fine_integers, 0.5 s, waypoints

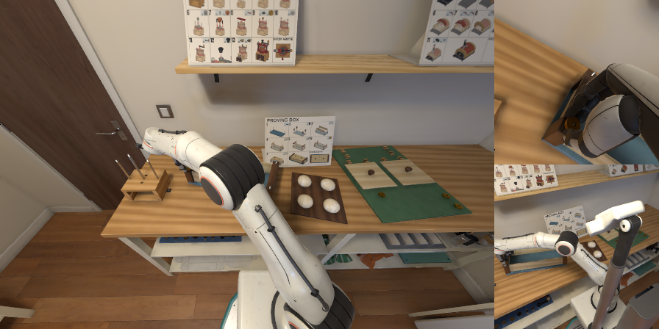R 638 472 1009, 0 1 -100, 98 -22 0, 19, tips 22 43 177, 34 82 178, 9 85 178, -14 61 79, -32 60 72. Base. Head 0 44. Camera 23 158 1615, 72 0 -69, 0 -100 0
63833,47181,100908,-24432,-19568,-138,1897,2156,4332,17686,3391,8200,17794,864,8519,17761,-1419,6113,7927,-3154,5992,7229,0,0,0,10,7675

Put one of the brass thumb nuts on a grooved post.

63982,47114,100808,-29553,-10857,-40,404,2463,6227,17179,3247,7451,17576,890,7683,17432,-1435,6170,7859,-3099,5989,7230,-3,11,0,15,7674
